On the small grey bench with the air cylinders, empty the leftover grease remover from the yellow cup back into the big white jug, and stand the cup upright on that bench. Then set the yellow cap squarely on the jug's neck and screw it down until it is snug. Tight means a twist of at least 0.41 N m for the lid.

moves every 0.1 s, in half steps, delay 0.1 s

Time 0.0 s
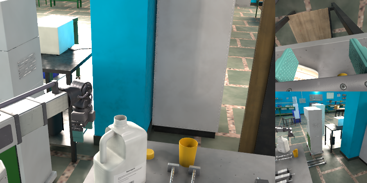C523 R451667534500600500520500598094e438619513

hold
B500501500
B500504500
B500509500
B500514500
B500519500
B500524500
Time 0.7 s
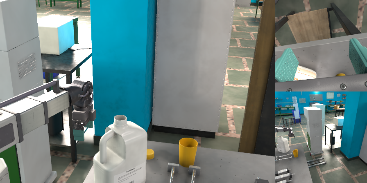C523 R452667537500600500520500598094e439619516

B500528500
B500533500
B500537500
B500541499
B500544499
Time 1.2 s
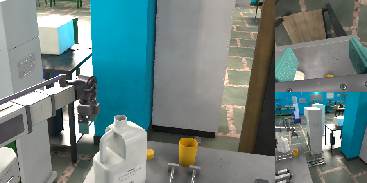C523 R455667552500600500520500598094e442619531

B500549500
B500553500
B500557500
B500560499
B500562500
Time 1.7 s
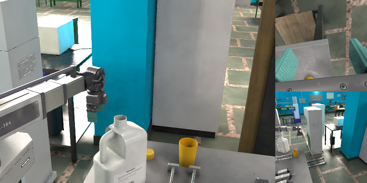C523 R460667577500600500520500598094e447619555

B500565500
B500568500
B500571499
B500574499
B500575499
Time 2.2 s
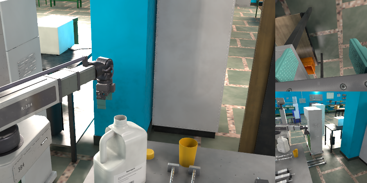C523 R467667609500600500520500598094e454619588

B500577500
B500578500
B500578500
B500579499
B499581499
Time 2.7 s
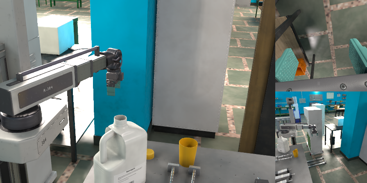C523 R475667648500600500520500598094e462619626

B499582499
B500580500
B500581500
B500579500
B500578499
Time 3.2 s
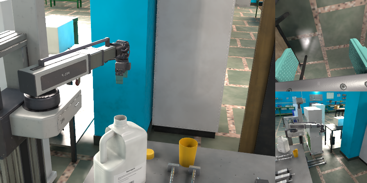C523 R483667688500600500520500598094e470619667

B499577499
B499576499
B500574500
B500572500
B499570500
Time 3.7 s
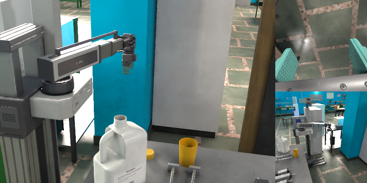C523 R491667727500600500520500598094e478619706

B499568499
B500565499
B500561500
B499558500
B499555500
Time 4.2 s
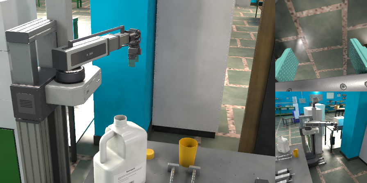C523 R499667760500600500521500598094e485619739

B500553499
B500548500
B499545500
B499541500
B500537499
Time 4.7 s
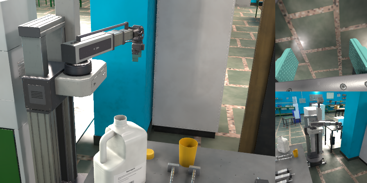C523 R503667786500600500521500598094e490619765

B500532500
B500527500
B500523500
B500518500
B500514500
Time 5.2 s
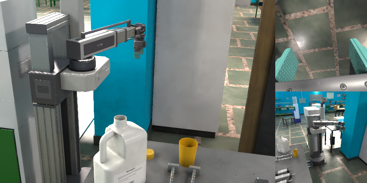C523 R507667801500600500521500598094e494619780

B500508500
hold
hold
hold
hold
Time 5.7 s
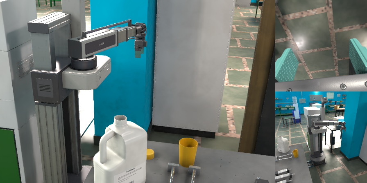C523 R508667805500600500521500598094e494619784

hold
hold
hold
R504500498
R514500492498496500500
R532500482498492498500
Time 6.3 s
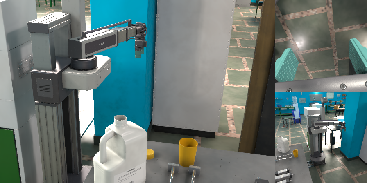C523 R508667805500600500520500598094e495619784

R552500468496490498500
R572500453494486498500
R592500439490480498500
R607498423488476498500
R619498403486472498500
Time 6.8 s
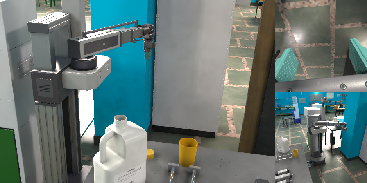C523 R525667794502600495508505600094e506619778

R629498381484470500500
R635496361482468504500
R633496343480466508500
R631494319478462512500
R624492299478460516500
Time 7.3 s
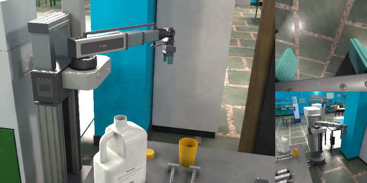C523 R557667761501598482480518596094e533619758

R614490283480460520500
R598490267482460524500
R582488251482462530500
R568484241482466532500
R562478220476472530500
